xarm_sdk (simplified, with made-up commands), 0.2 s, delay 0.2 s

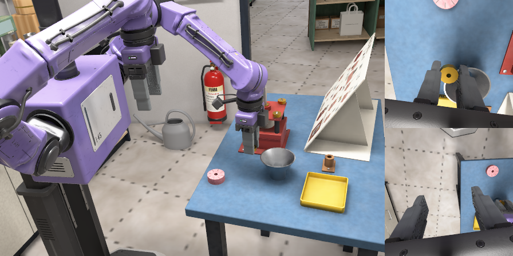R 340 -152 368, 0 0 -100, 0 100 0, 66. L 536 30 125, 0 0 -100, 26 97 0, 26. Base. Camera 634 -855 710, -24 83 -50, 97 22 -11
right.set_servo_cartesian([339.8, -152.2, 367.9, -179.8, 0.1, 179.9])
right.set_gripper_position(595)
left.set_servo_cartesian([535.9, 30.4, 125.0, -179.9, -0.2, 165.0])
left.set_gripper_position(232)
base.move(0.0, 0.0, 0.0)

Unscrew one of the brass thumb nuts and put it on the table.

right.set_servo_cartesian([339.9, -152.2, 367.8, -179.9, 0.2, 179.9])
left.set_servo_cartesian([540.5, 0.5, 90.0, -179.9, -0.3, 145.2])
left.set_gripper_position(3)
